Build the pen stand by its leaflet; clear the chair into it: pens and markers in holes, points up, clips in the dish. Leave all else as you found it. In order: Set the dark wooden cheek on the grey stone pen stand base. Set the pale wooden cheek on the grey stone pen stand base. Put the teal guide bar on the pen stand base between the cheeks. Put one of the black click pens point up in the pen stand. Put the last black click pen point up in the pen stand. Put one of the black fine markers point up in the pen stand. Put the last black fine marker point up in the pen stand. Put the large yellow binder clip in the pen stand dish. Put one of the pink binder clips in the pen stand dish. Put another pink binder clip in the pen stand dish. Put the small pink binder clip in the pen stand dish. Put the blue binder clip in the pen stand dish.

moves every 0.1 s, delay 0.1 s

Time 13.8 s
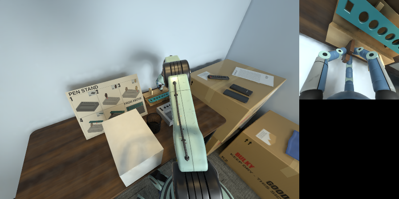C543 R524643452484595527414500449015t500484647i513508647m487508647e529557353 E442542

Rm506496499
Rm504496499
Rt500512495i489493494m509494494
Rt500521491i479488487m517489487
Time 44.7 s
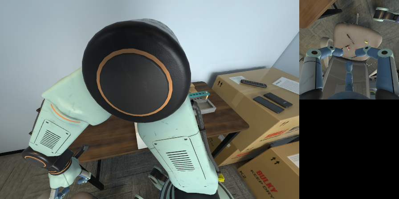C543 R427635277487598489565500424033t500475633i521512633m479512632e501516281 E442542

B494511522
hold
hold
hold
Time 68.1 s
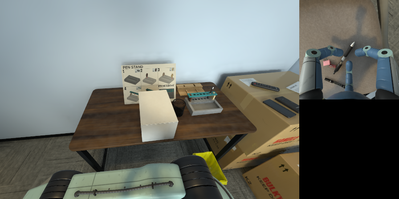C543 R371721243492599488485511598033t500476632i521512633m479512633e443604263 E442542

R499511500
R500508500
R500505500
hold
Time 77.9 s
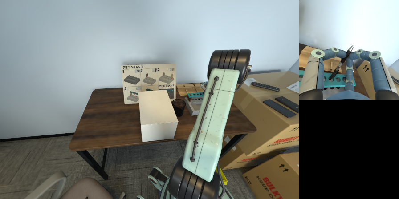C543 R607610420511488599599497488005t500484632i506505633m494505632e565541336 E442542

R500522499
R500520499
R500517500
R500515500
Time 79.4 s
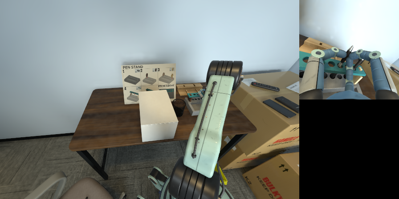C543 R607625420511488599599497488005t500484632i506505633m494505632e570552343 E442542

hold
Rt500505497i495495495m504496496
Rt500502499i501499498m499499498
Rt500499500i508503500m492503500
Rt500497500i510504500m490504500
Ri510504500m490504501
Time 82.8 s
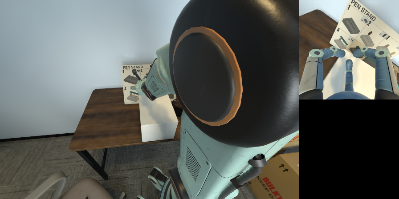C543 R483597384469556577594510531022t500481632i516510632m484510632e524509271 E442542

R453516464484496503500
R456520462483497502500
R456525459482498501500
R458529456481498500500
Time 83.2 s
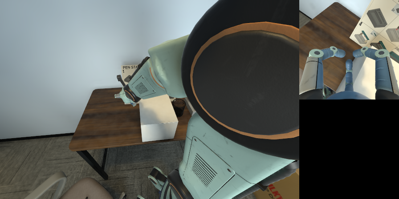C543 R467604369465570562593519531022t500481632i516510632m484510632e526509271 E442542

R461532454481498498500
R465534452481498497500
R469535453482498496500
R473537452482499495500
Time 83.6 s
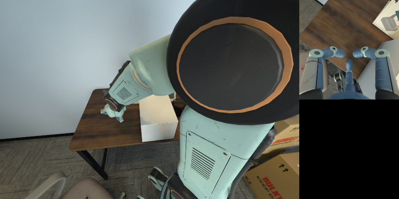C543 R452618349467585540593523527022t500481632i516510632m484510632e524509277 E442542

R476538452482499494500
R478538452483499493500
R480539451484500492500
R481540451485500491500
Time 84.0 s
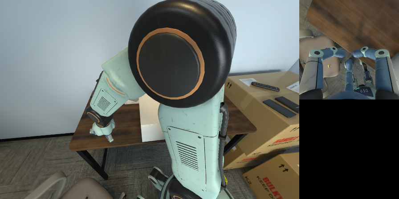C543 R443634327476595518595520523022t500481632i516510632m484510632e513512285 E442542

R482541453486500491500
R482542454487501491500
R482543455488501491500
R480545457490501492500
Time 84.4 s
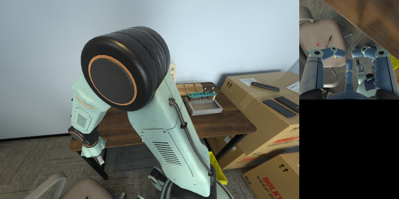C543 R435653304492600497598508519022t500481632i516510632m484510632e491522290 E442542

R478548459491501493500
R475549462493502494500
R474550467494502496500
R473552470496502497500
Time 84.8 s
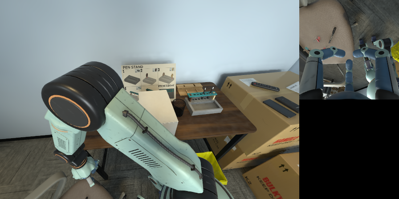C543 R427671288502599488599500517022t500481632i516510632m484510632e475533290 E442542

R472555473497502499500
R474556477497502500500
R477554482498503501500
R481549486
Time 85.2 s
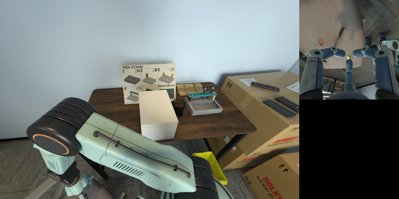C543 R416693276505598483599497515022t500481632i516510632m484510632e457554287 E442542

R486545490500502502500
R491539494
R495530498500501502500
R498522499
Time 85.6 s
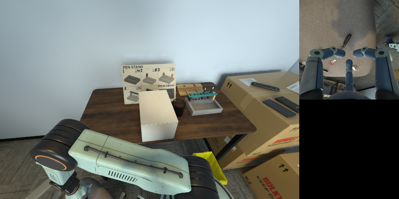C543 R410711272504598483599499512022t500481632i516510632m484510632e449570284 E442542

R499514500
R499507500
hold
hold
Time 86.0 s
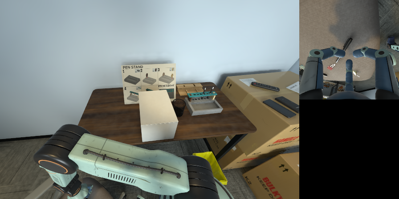C543 R410716272502598483599500512022t500481632i516510632m484510632e447576284 E442542

hold
R499509501t500495500i505503500m495503500
R498517501500499500500
R498520501
R498517501t500498500
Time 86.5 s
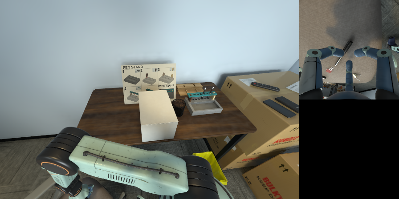C543 R409721272503598483599500513031t500477632i520512632m480512632e446580284 E442542

R499515501
R499512501
R500509500
R500505500
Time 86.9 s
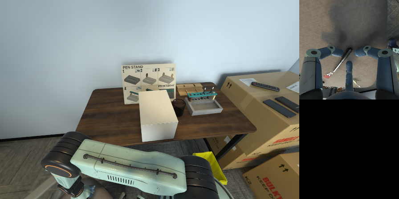C543 R409727272503598483599500513033t500475632i521512632m479512633e445586284 E442542

hold
R500501500i500500501
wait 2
Rt500505500i497498501m504497500
hold
Ri496497500m504497500
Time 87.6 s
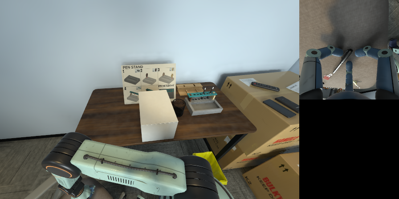C543 R409727272502599483599500513032t500476632i520512632m479512633e444587284 E442542

Rt500503500i496497500m504498500
Rt500503500i496498500m504498500
Rt500503500i496498501m504498500
Rt500504500i496498501m504498500
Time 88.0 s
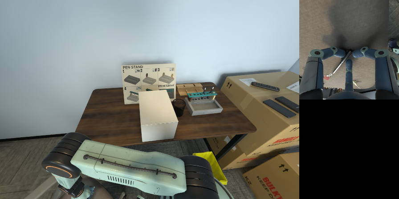C543 R409727272502599483599500513020t500481632i515509632m485509633e444587284 E442542

Rt500499500i496497500m504497500
Ri496497500m505497500
Ri496497500m502498500
Ri496497500m499500500
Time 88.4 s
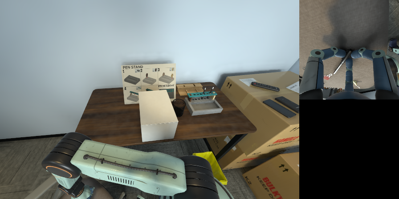C543 R409727272502599483599500513014t500481633i511507633m489507633e444587284 E442542

Rt500501500i499500500m501499499
Rt500504499i498499498m505497497
Rt500506497i495497495m507496495
R500501500500499500500t500507496i494496495m507495495
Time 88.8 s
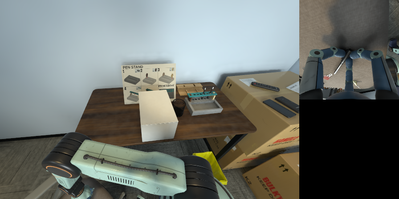C543 R409727272502598483599500513012t500481633i509506633m490506633e444587284 E442542

Rt500506496m506495495
R500495500t500507496
R500485500i495497497m505495497
R502474500
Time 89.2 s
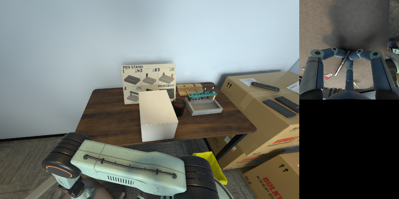C543 R409727272503599483599500514007t500482633i506504630m493505631e444587284 E442542

R504464502
R509457504500499498500
R517451507499498496500
R525448510499498495500
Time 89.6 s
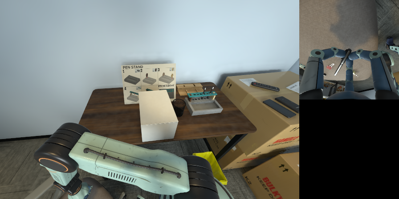C543 R411712273503599483599499514006t500483633i506504630m494505631e448573285 E442542

R531449513500498494500
R535450515500498494500
R536452518500498494500
R536452521500499494500
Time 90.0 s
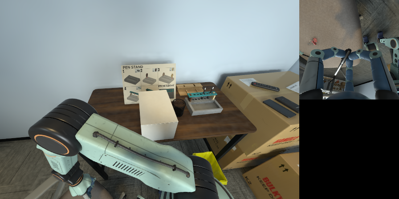C543 R423691278510598483598493517006t500483633i506504630m494505631e458552288 E442542

R535454524500500495500
R533455528501502497500
R531457532502503498500
R528456537502505499500t500507495m504497498
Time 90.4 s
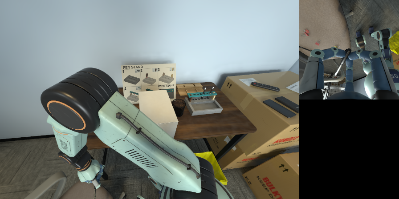C543 R438671289514598483598488516006t500483634i506504630m494505631e474535292 E442542

R524458539503506501500
R522459542504507503500
R520461544505508504500
R519461546506509505500
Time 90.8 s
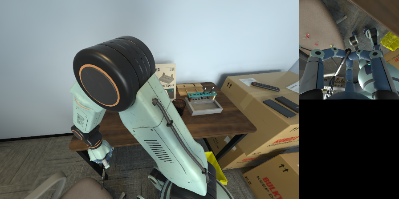C543 R449652305510599486599491507006t500483633i506504630m494505631e492522293 E442542

R519462546507510505500
R520462546508510505500
R521462547509510506500
R523462546510509506500
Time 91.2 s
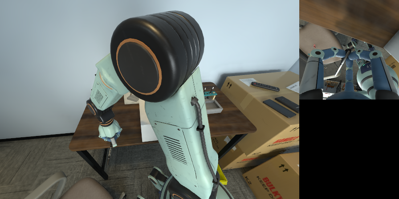C543 R457636325500600494600500492006t500483633i506504630m494505631e508514290 E442542

R524462545510510506500
R526464544511510506500
R528465544512509505500m503497498
R531465542513509504500
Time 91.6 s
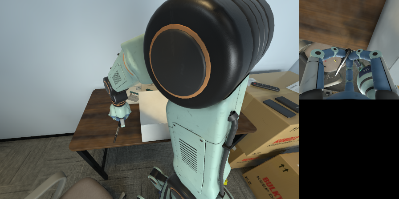C543 R467620345490599509597512479006t500483633i506504630m494505631e519510282 E442542

R532466540514509504500
R535467540514509503500
R538468540515509502500
R539471538516509501500
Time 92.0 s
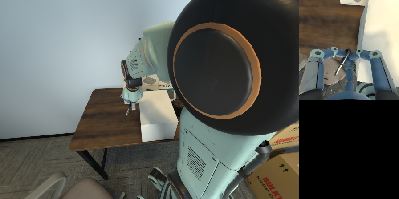C543 R481605363485595529592524470006t500483633i506504630m494505631e523509273 E442542

R543473538517509500500
R544476536516508499500
R546479535516508497500
R548482535517508496500t500508494m502497499
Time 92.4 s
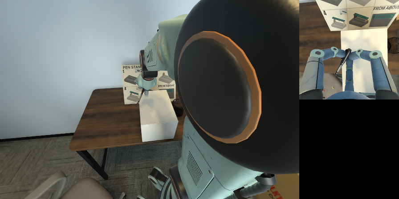C543 R498593380489585551588533465006t500483633i506504630m494505631e523509268 E442542

R551485535517508495500
R552488533516508494500
R555491532516507492500
R556494529515507491500
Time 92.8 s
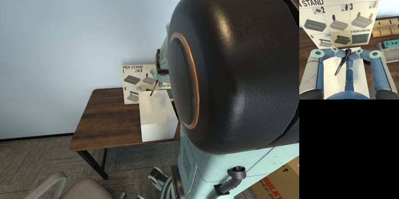C543 R519586395500571570586536463006t500483633i506504630m494505631e520509270 E442542

R559496527514508490500
R560499524514508488500
R561501522513507487500
R562504519512507487500
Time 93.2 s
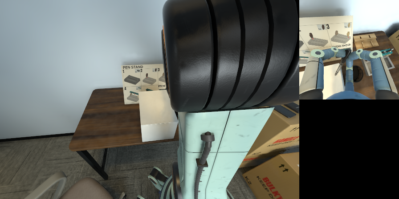C543 R543583407516555582587532462006t500483633i506504630m494505631e519510279 E442542

R561506515511507487500
R562509512511508486500
R561512510510508484500
R558515507509508484500
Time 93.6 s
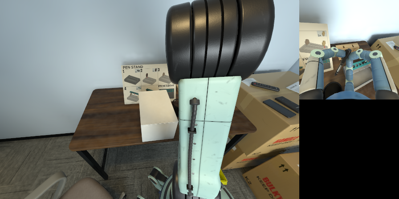C543 R568585414533537587588522457006t500483633i506504630m494505631e523512293 E442542

R554518505507508485500
R547521504506507487500
R537523504504505490500
R529523504503504492500
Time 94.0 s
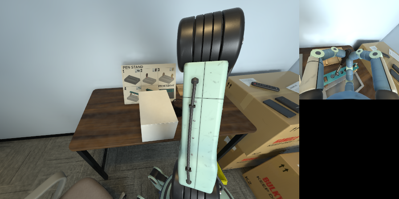C543 R591592417548519586586509450006t500483633i506504630m494505631e531517311 E442542

R520522505502502495500m502497500
R511518504501501497500
R506511503
R502506502
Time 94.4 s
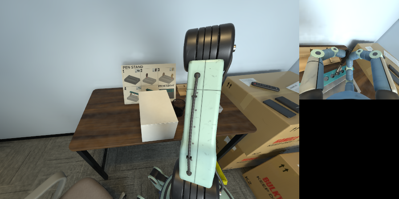C543 R601601419552513585585504447006t500483633i506504630m494505631e537524323 E442542

R501503501
Rt500506496m505496496
hold
hold
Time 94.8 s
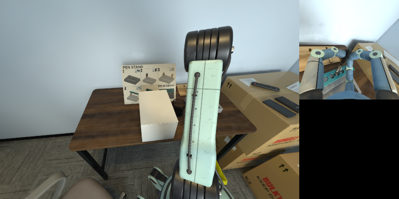C543 R601602419552512585585503447006t500483633i506504631m494505631e538525324 E442542

hold
R499503500501501501500
R499506499503501502500
R499506499503500502500
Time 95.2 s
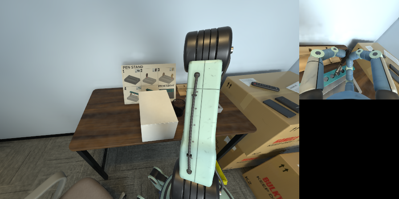C543 R601603419553512584584505447006t500483634i506504630m494505631e538525325 E442542

R499506500503500502500
R501508502
R502512503
R502513502
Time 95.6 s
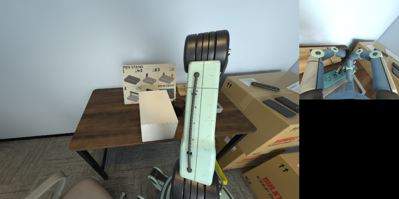C543 R601606419553510584584508447006t500483634i506504630m494505631e539527328 E442542

R501515501
R499519500
R499523499
R500523499
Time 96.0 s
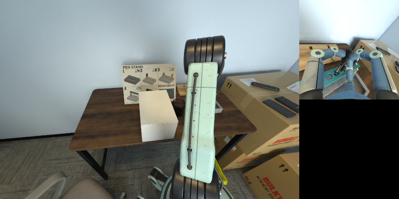C543 R601614420552510585584508447006t500483634i506504631m494505631e541531332 E442542

R500521500
R500518500
R500515500
R500512500
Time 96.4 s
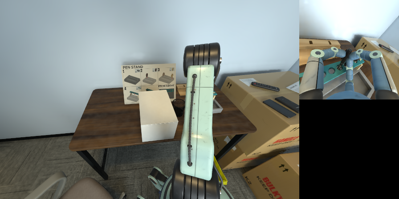C543 R601622420552510585584508447006t500483633i506504631m494505631e543537338 E442542

R500509500
R500504500
hold
hold
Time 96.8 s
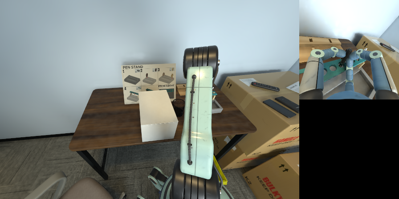C543 R601625420552510585584508447006t500483633i506504631m494505631e544540341 E442542

hold
hold
hold
hold
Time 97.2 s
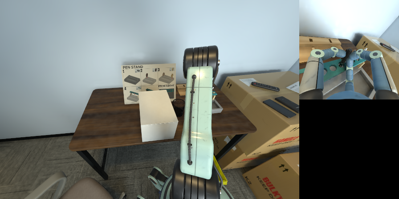C543 R601625420552510585584508447006t500483633i506505631m494505631e544540341 E442542

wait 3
Ri497497497m504496497
Rt500503497i502500499m499499498
Rt500500499i507503501m492502501
Rt500499499i509504502m490504501
Ri509504502m490504502
Rt500499500m493503502
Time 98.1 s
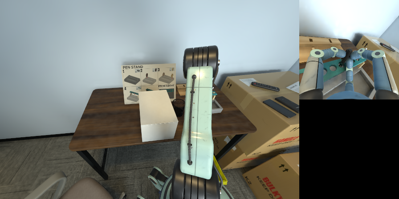C543 R601625420552510585584508447014t500482633i511507631m489507631e544540341 E442542

Ri502501501m497501501
hold
R497499497
R490495489500499500500
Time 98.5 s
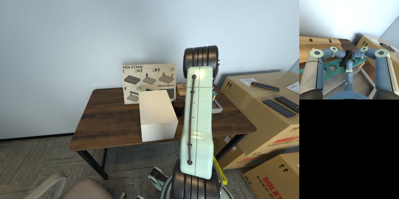C543 R601625420552510585584508447022t500481633i516509633m484510632e544540341 E442542

R481488485499498500500
R471480486497495499500m501500500
R462474491496492497500
R454472496495489496500
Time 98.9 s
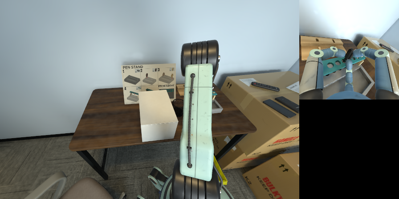C543 R593621414549512586586507450022t500481633i516509633m483510633e539533335 E442542

R449471500493487495500
R446472500492485493500
R444474498492484492500
R444477497492483491500
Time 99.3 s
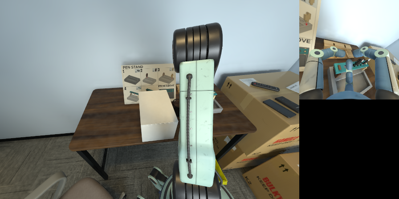C543 R571608413534517593594495467022t500481633i516509633m484510633e529522319 E442542

R442479494492482490500
R442483491492482489500
R442486488492481488500
R442489485492480487500
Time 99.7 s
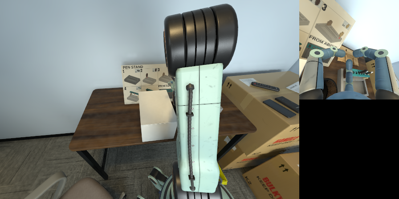C543 R546600410513524596597478492022t500481633i516509633m484510633e522514301 E442542

R442492482493480486500
R443495479493480485500
R444498477493479485500
R444502475493479484500
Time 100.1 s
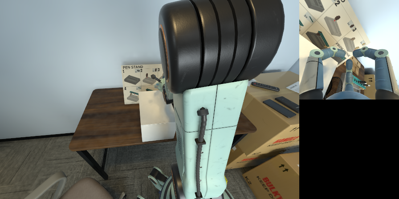C543 R520596402492534594588458522022t500481633i516509633m484510633e519511285 E442542

R445506473494478484500
R447509471494478484500
R448512469495477484500
R448514467495476484500
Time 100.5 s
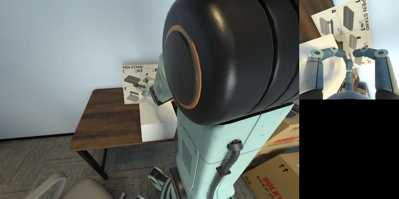C543 R497598390474546585565443550022t500481633i516509633m484510633e521509274 E442542

R451516466496476484500
R453518464497476484500
R453520462497475484500
R455521461497475484500
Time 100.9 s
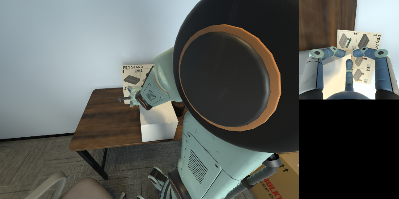C543 R476605374460558571528434569022t500481633i516509633m484510633e525509271 E442542

R457522459497475485500
R458524456498473485500
R460526456499473485500
R462528455499474485500
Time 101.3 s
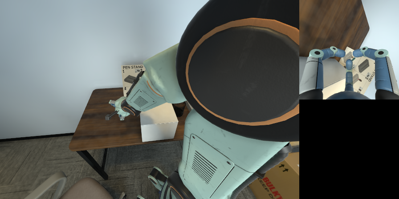C543 R458614356452570553485434574022t500481633i516509633m484510633e525509274 E442542

R464528454499474486500
R467530452500473487500
R469532451500473487500
R471534449500473486500
